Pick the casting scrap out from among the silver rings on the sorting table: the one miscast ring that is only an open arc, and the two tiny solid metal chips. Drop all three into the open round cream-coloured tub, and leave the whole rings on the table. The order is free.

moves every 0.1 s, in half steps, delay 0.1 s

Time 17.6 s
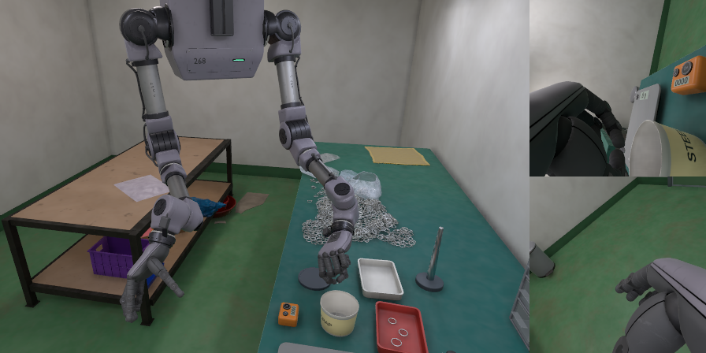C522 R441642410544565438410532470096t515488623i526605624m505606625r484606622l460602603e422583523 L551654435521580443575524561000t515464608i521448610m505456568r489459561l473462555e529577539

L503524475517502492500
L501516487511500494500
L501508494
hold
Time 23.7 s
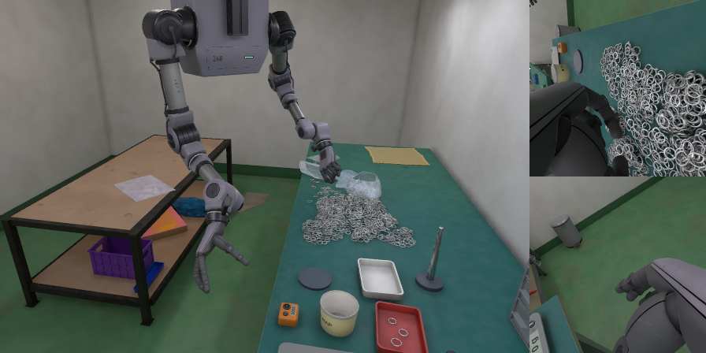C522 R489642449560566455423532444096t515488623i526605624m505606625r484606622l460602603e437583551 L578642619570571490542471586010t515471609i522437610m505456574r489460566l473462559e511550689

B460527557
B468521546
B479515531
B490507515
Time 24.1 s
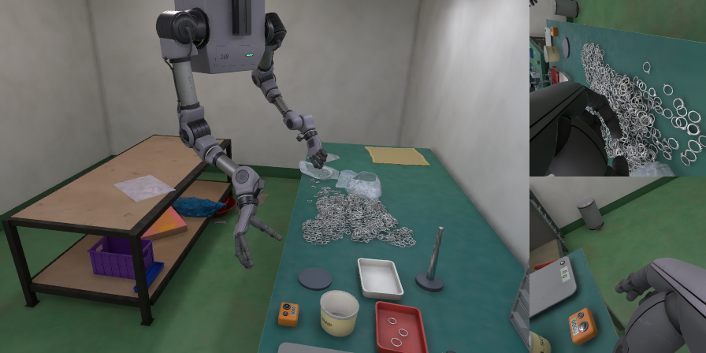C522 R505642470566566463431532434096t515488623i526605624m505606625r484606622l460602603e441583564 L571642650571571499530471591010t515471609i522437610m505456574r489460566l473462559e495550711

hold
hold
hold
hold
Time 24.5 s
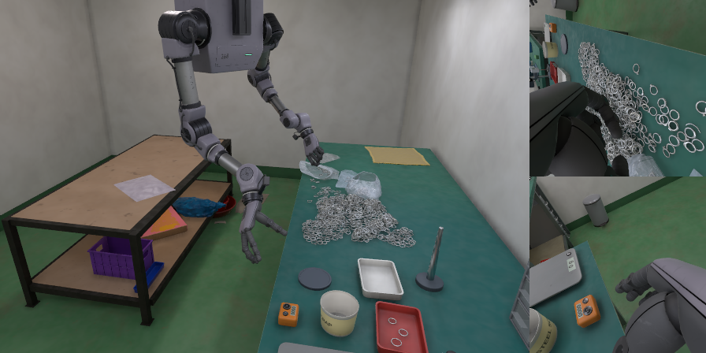C522 R507642471566565464432532433096t515488623i526605624m505606625r484606622l460602603e441583565 L571642652571570500529471591010t515471609i522437610m505456574r489460566l473462559e494550712

hold
hold
L502502500498496502500
L502504500499490504500
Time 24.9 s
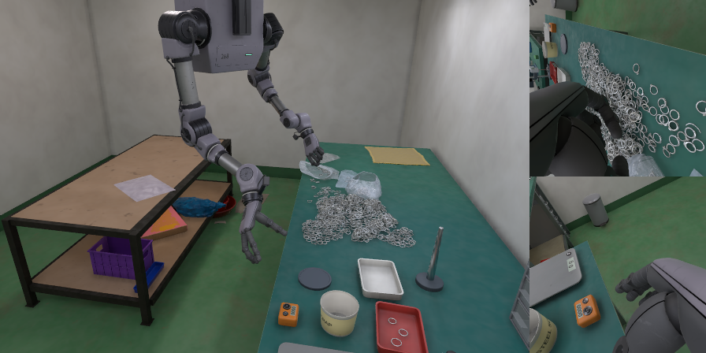C522 R507642472566565464433532433096t515488623i526605624m505606625r484606622l460602603e441583565 L571642652571571500529471591010t515471609i522437610m505456574r489460566l473462559e494551712

L504508501497480507500
L504510501493474508500
L506512501492468510500
L508512500492466510500
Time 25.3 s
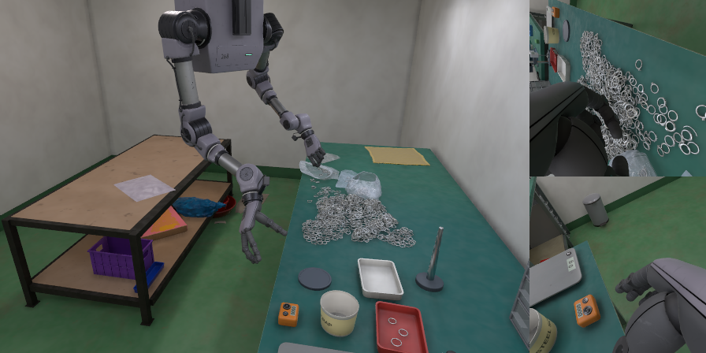C522 R507642472566565464433532433096t515488623i526605624m505606625r484606622l460602603e441583565 L571644653566574508516475596010t515471609i522437610m505456574r489460566l473462559e492554709

L508514500492466510500
L506514501492464510500
L506514501492464510500
L506514501492464510500
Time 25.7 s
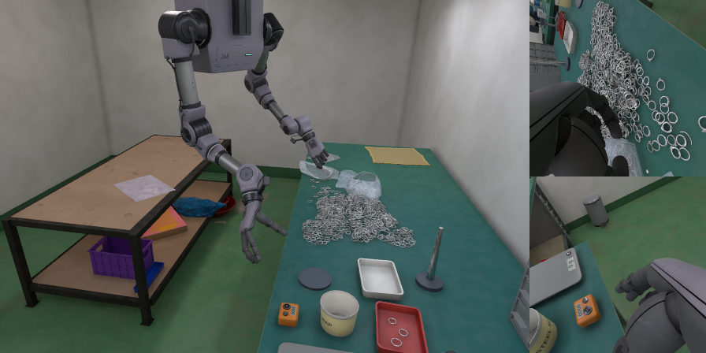C522 R507642472566565464432532433096t515488623i526605624m505606625r484606622l460602603e441583565 L573648653555581521489482598010t515471609i522437610m505456574r489460566l473462559e490558704

L506514501492464510500
L504512501490464508500
L504514501489464506500
L505514503489464506500
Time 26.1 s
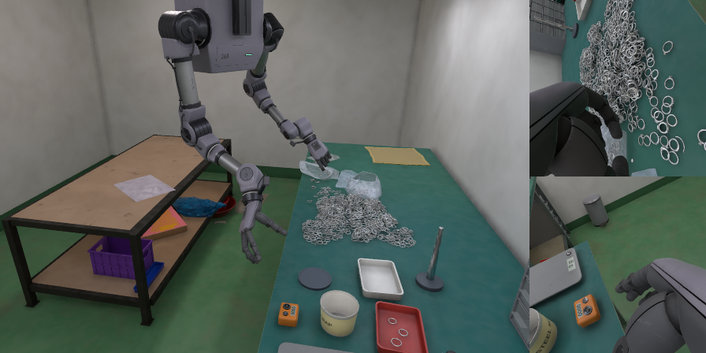C522 R507642472566565464433532433096t515488623i526605624m505606625r484606622l460602603e441583565 L573650654545585527468487594010t515471609i522437610m505456574r489460566l473462559e489562700

L504514501487464507500
L504512501487464505500
L505514503486464503500
L505514503486466503500
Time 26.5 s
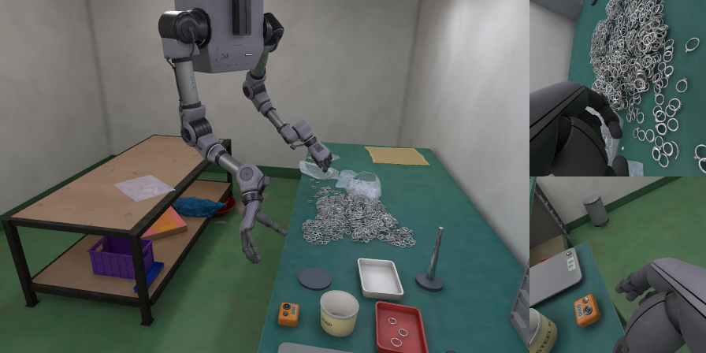C522 R507642472566565464433532433096t515488623i526605624m505606625r484606622l460602603e441583565 L574654655532590530442494582010t515471609i522437610m505456574r489460566l473462559e489564696

L502514502484466503500
L502514502484464503500
L502514502484464503500
L502512502486466501500
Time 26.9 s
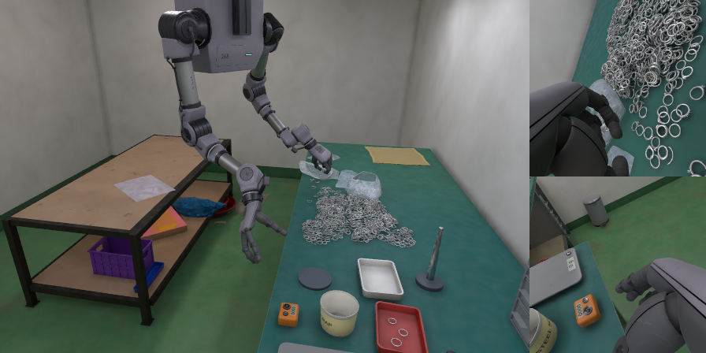C522 R507642472566565464433532433096t515488623i526605624m505606625r484606622l460602603e441583565 L574657655524593527426499567010t515471609i522437610m505456574r489460566l473462559e490566694

L503512503486464501500
L503514503486464501500
L502514502485464499500
L500512502485464499500
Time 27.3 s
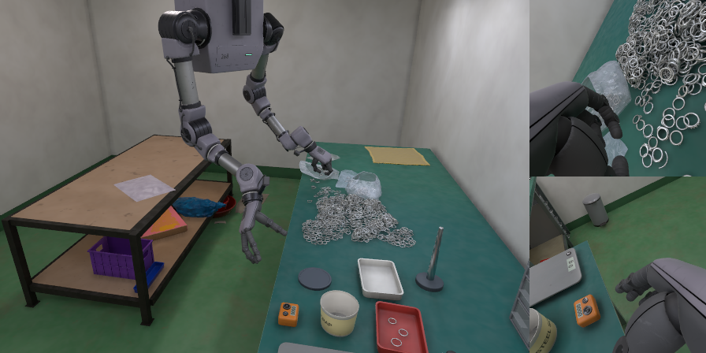C522 R507642472566565464433532433096t515488623i526605624m505606625r484606622l460602603e441583565 L575660655517596523411505545010t515471609i522437610m505456574r489460566l473462559e490568691

L500512502485464499500
L501512504487466499500
L500512502489464498500
L500512502490464500500
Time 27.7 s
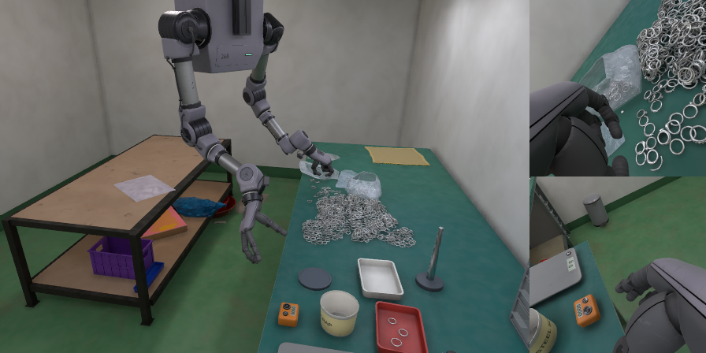C522 R507642472566565464433532433096t515488623i526605624m505606625r484606622l460602603e441583565 L575662656512598517402509517010t515471609i522437610m505456574r489460566l473462559e490570687

L500512500488464501500
L502510502489464498500
L500510502490464500500
L498512502490464500500
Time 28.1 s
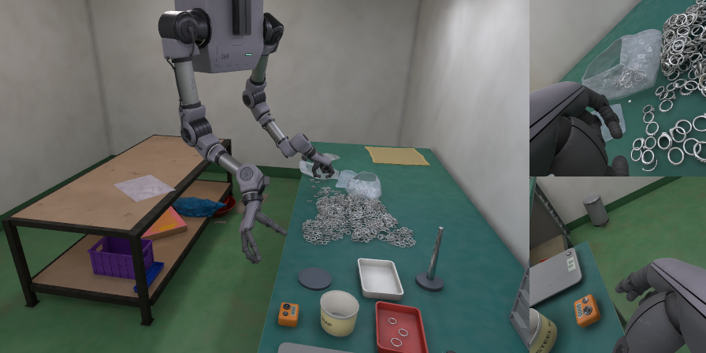C522 R507642472566565464433532433096t515488623i526605624m505606625r484606622l460602603e441583565 L575665656509599512401510493010t515471609i522437610m505456574r489460566l473462559e490573683

L500512502490462500500
L500510502492462502500
L500510500493464504500
L500510500493464504500
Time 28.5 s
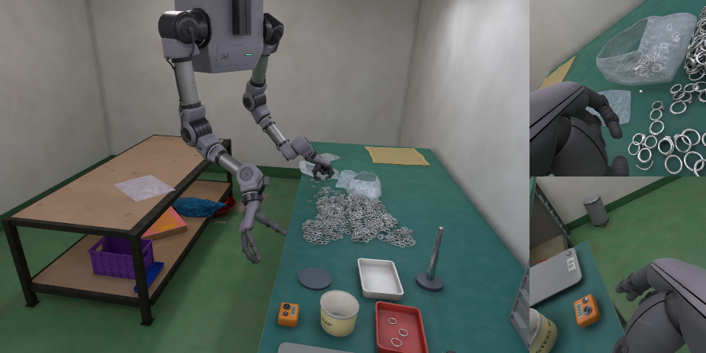C522 R507642472566565464433532433096t515488623i526605624m505606625r484606622l460602603e441583565 L574667656505600506408507463010t515471609i522437610m505456574r489460566l473462559e491575678

L500512502493464504500
L500512502495464503500
L500510500495468503500
L500506500495472503500
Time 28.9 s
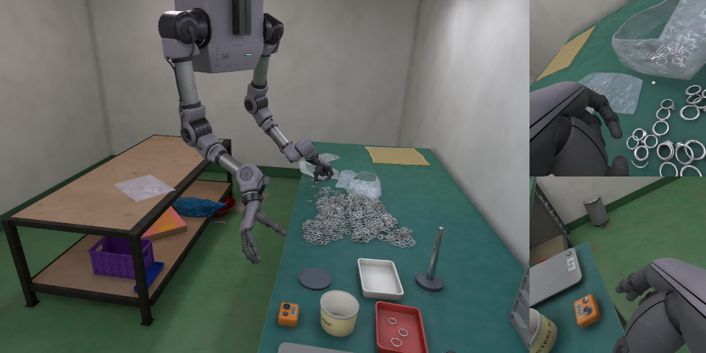C522 R507642472566565464433532433096t515488623i526605624m505606625r484606622l460602603e441583565 L574669656502600502419503442010t515471609i522437610m505456574r489460566l473462559e493578673

L500504500497480503500
L500504500498486502500
L500502500
hold
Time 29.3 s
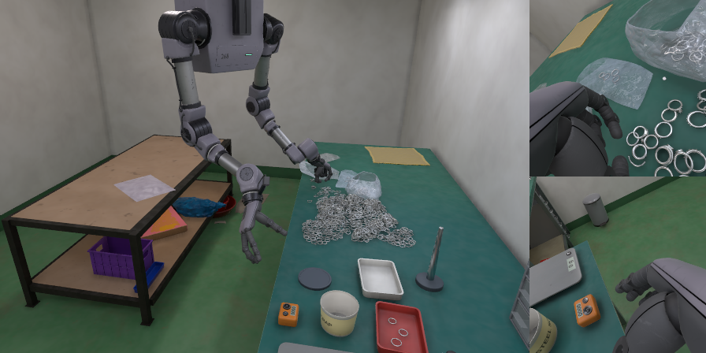C522 R507642472566565464433532433096t515488623i526605624m505606625r484606622l460602603e441583565 L574670656500600500427500432010t515471609i522437610m505456574r489460566l473462559e495578671

hold
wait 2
L502500498
hold
hold
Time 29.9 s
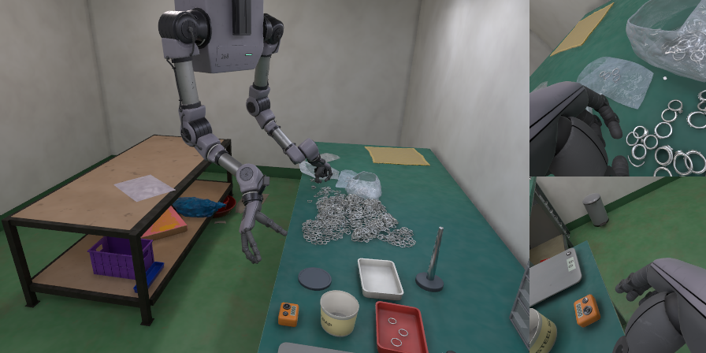C522 R507642472566565464433532433096t515488623i526605624m505606625r484606622l460602603e441583565 L574670656500600500427500432010t515471609i522437610m505456574r489460566l473462559e495579671

hold
L495508505
L492518510500502500500
L490528512500506500500
L490532510500506500500
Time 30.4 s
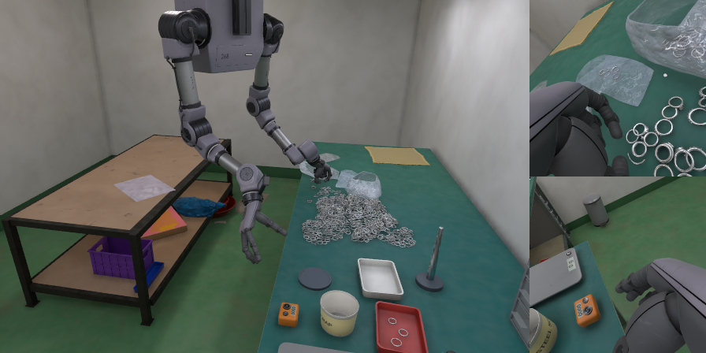C522 R507642472566565464433532433096t515488623i526605624m505606625r484606622l460602603e441583565 L573674657500600500426500433010t515471609i522437610m505456574r489460566l473462559e495579671

L493526506500504500500
L498518502
hold
hold
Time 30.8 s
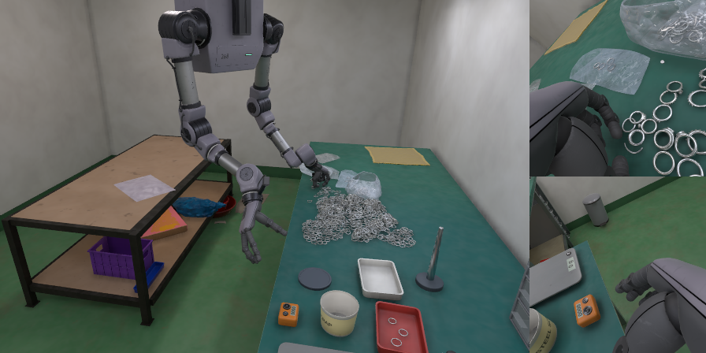C522 R507642472566565464433532433096t515488623i526605624m505606625r484606622l460602603e441583565 L572678658500600500425500434010t515471609i522437610m505456574r489460566l473462559e496579670

L498500500
hold
hold
L500504500
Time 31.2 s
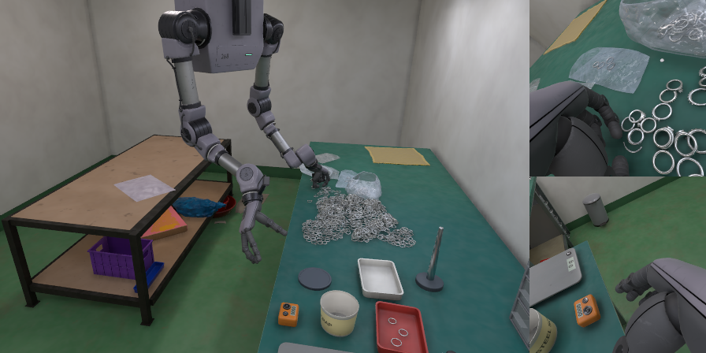C522 R507642472566565464433532433096t515488623i526605624m505606625r484606622l460602603e441583565 L572678658500600500425500434010t515471609i522437610m505456574r489460566l473462559e496579670

L500506500
L502508500
L502508500
L502508498500502500500
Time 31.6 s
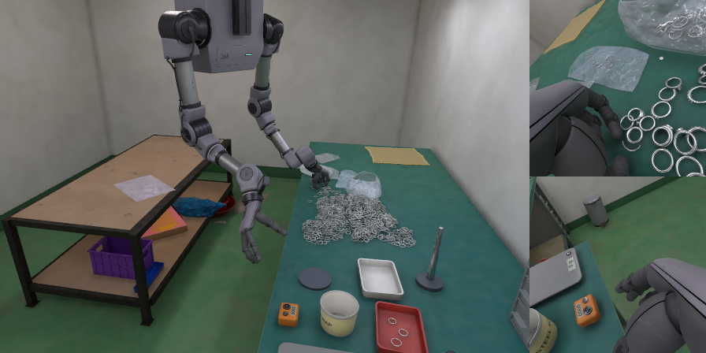C522 R507642472566565464433532433096t515488623i526605624m505606625r484606622l460602603e441583565 L572680658500600500425500434010t515471608i522437610m505456574r489460566l473462559e497579669

L500500500500500500500
hold
hold
hold
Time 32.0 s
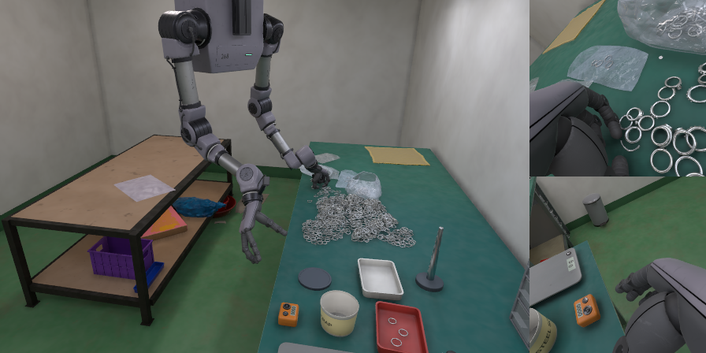C522 R507642472566565464433532433096t515488623i526605624m505606625r484606622l460602603e441583565 L572680658500600500425500434010t515471608i522437610m505456574r489460566l473462559e497579669

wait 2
L500500498
L499500496500502500500
L499502494
L497502495
L494502493
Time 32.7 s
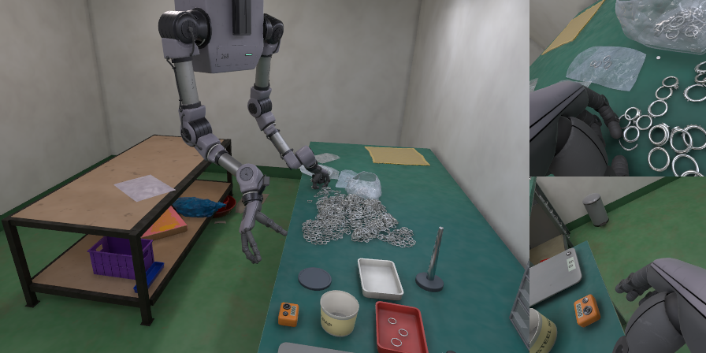C522 R507642472566565464433532433096t515488623i526605624m505606625r484606622l460602603e441583565 L572680657500600500424500435009t515470608i522437610m505456574r489460566l473462559e497580668

L490502492
L488502492
L488502492
L489502494
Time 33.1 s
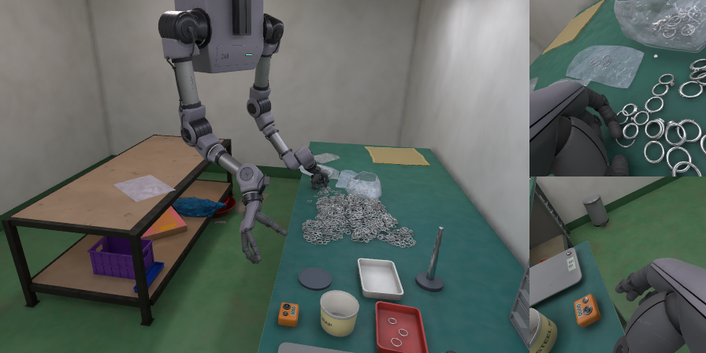C522 R507642472566565464433532433096t515488623i526605624m505606625r484606622l460602603e441583565 L570680656500600500424500435009t515470608i522436610m505456574r489460566l473462559e495580668

L491502496t500497500i500504500
Lt500496500i499505500
hold
Lt500497500i500505500
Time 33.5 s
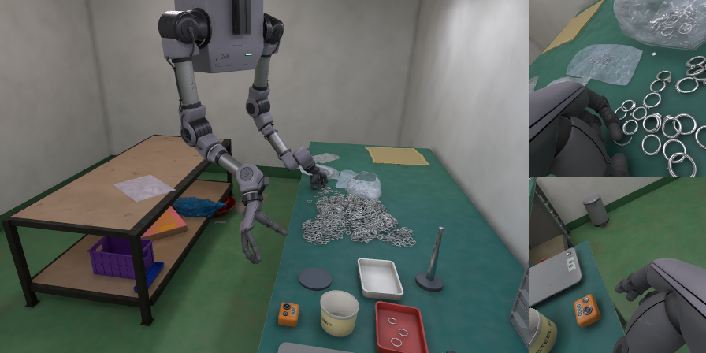C522 R507642472566565464433532433096t515488623i526605624m505606625r484606622l460602603e441583565 L569680655500600500424500435004t515467608i522441609m505456574r489460566l473462559e494580667

Li500505500
Lt500497500i500505500
Lt500497500i500505500
Lt500497500i500505500
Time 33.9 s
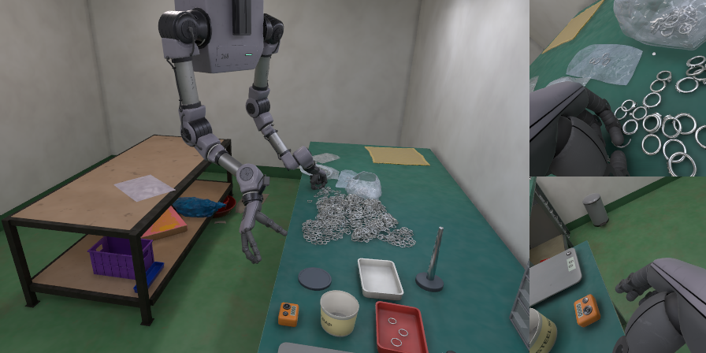C522 R507642472566565464433532433096t515488623i526605624m505606625r484606622l460602603e441583565 L569680655500600500424500435000t516465608i521446609m505456574r489460566l473462559e494580667

Lt500496500
Lt500496500
Lt500496500i500501500
Lt500496500
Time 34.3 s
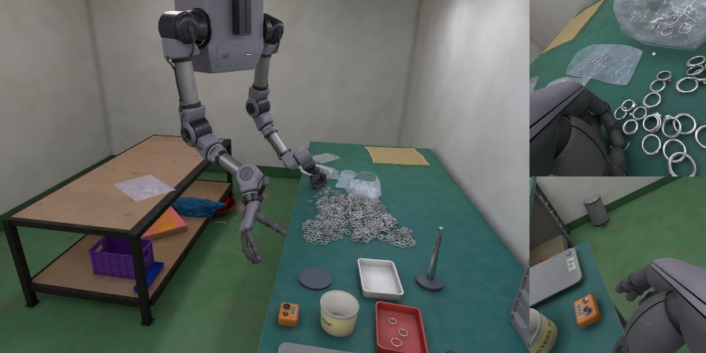C522 R507642472566565464433532433096t515488623i526605624m505606625r484606622l460602603e441583565 L569680655500600500424500435000t515461608i521449609m505456574r489460566l473462559e494579667

Lt500496500
Lt500500499i500502499
Lt501498498i500504497m500500498r500499498l500500498
Lm500500497r500500497
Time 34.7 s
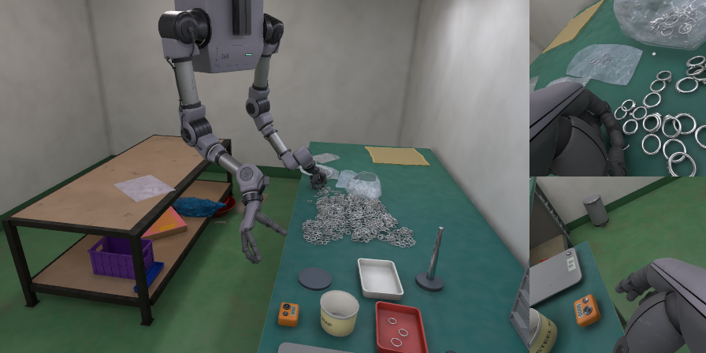C522 R507642472566565464433532433096t515488623i526605624m505606625r484606622l460602603e441583565 L569680655500600500424500435000t515460608i521450609m505456573r489460565l473462559e494580667

Lt501497499i500504498m500500497r500500497l500500498
Lm500500497r500500497l500500498
hold
Lm500500497r500500497l500500498
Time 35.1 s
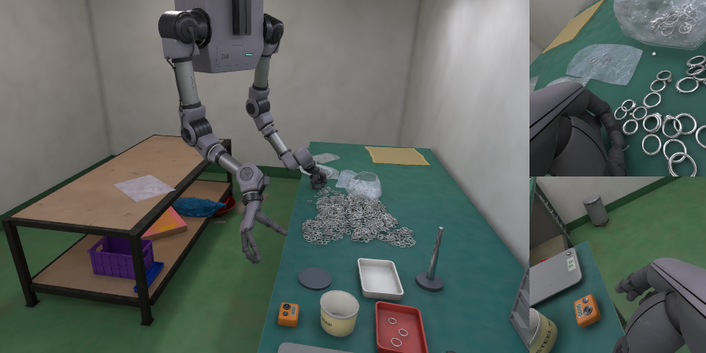C522 R507642472566565464433532433096t515488623i526605624m505606625r484606622l460602603e441583565 L569680655500600500424500435000t515460608i521450609m505456569r489460561l473462556e494580667

hold
L500490498500500498500m500500497r500499497l500500498
L499478496499500496500
L498456492498502490500m500499497l500499498
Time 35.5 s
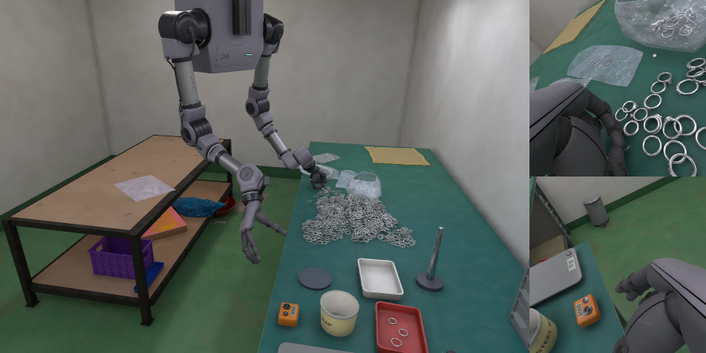C522 R507642472566565464433532433096t515488623i526605624m505606625r484606622l460602603e441583565 L569677655501600500424501435000t515460608i521450609m505456566r488459558l473462554e493579669

L499436486497502484500
L500420473489502478500
L504412460482502475500
L507418445475502477500
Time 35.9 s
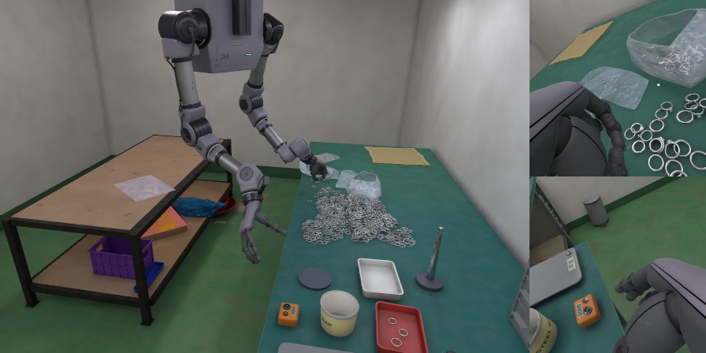C522 R507642472566565464433532433096t515488623i526605624m505606625r484606622l460602603e441583565 L570662650515599493424507436000t515460608i521450609m505455564r488459558l473461553e484575674

L508430433469504478500
L510450422468506482500
L510462414464506487500
L511476410463506492500
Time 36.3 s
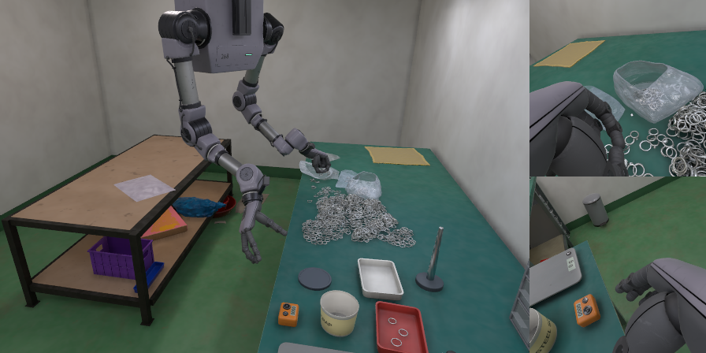C522 R507642472566565464432532433096t515488623i526605624m505606625r484606622l460602603e441583565 L572650633527592470422502437000t515460608i521450609m505455564r488459558l473461553e478574672

L513484407464508494500
L513492401464510495500
L511494399467512497500
L510494397472514496500
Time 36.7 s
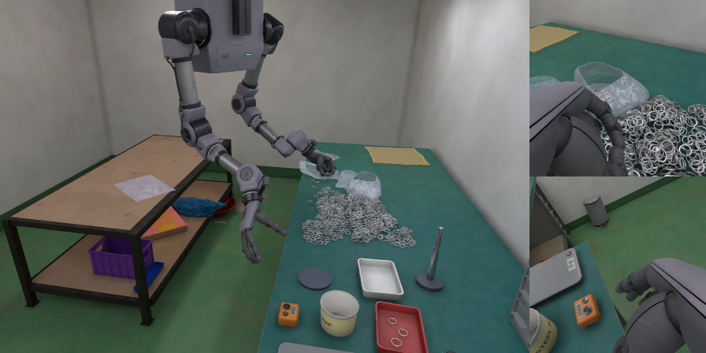C522 R507642472566565464432532433096t515488623i526605624m505606625r484606622l460602603e441583565 L575647611527580446418490444000t515460608i521450609m505455564r488459558l473461553e478577664

L512496397478516494500
L514496395484520491500
L518494394490524490500
L521494397493524487500
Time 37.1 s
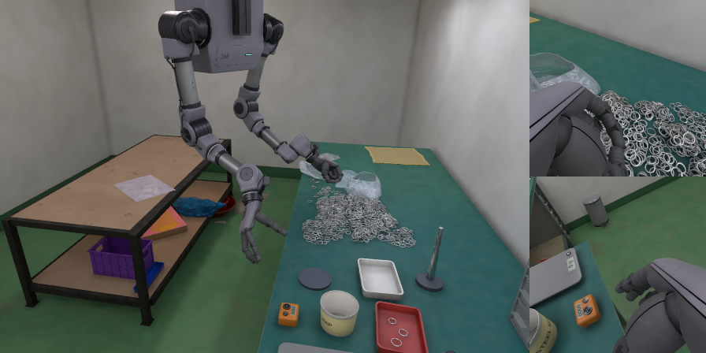C522 R507642472566565464432532433096t515488623i526605624m505606625r484606622l460602603e441583565 L578646589523571434411488457000t515460608i521450609m505455564r488459558l473461553e483580652

L525494400497526484500
L526496412499522486500
L523496425500516490500
L517496445499510494500
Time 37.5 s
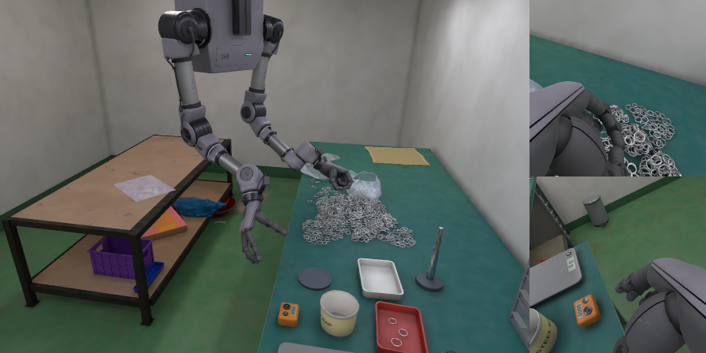C522 R507642472566565464432532433096t515488623i526605624m505606625r484606622l460602603e441583565 L583644568519568429404498472000t515460608i521450609m505455564r488459558l473461553e492582643

L510498463497506497500
L504500483
L503500495500502500500
hold
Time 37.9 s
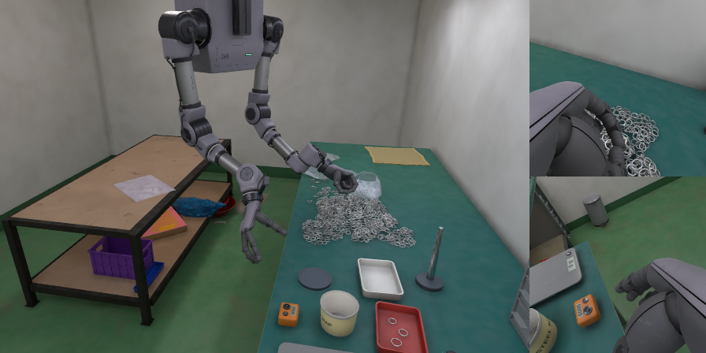C522 R507642472566565464433532433096t515488623i526605624m505606625r484606622l460602603e441583565 L584644564518567428404498474000t515460608i521450609m505455564r488459558l473461553e495582640

L500500500
hold
B504497495
B512491483
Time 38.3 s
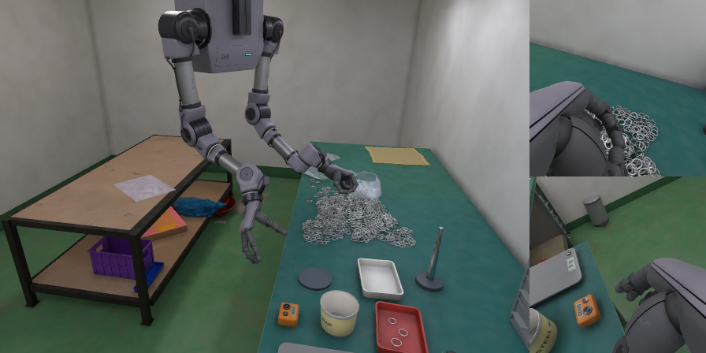C522 R507642471566565464432532434096t515488623i526605624m505606625r484606622l460602603e441583564 L584644564518567428403498474000t515460608i521450609m505455564r488459558l473461553e495582639

B522483467
B532475452
B539468440
B545462431
